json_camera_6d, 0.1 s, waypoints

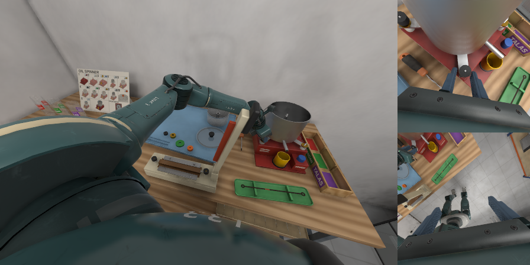R 365 -14 66, 0 73 68, 77 43 -46, 110. L 314 24 653, 51 52 69, 29 65 -70, 32. Base. Head 39 43. Camera 1422, 0 -73 -68
{"right": {"position": [0.365, -0.014, 0.066], "rotation": [0.633, -0.526, 0.568, 0.774, 0.431, -0.464], "gripper": 0.110}, "left": {"position": [0.314, 0.024, 0.653], "rotation": [0.811, -0.556, -0.183, 0.288, 0.652, -0.702], "gripper": 0.032}, "base": [0.000, 0.000, 0.000], "head": [0.687, 0.747]}

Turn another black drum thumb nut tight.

{"right": {"position": [0.365, -0.013, 0.067], "rotation": [0.633, -0.525, 0.568, 0.774, 0.431, -0.465], "gripper": 0.110}, "left": {"position": [0.323, 0.025, 0.653], "rotation": [0.810, -0.559, -0.179, 0.294, 0.651, -0.700], "gripper": 0.031}, "base": [0.000, 0.000, 0.001], "head": [0.704, 0.745]}
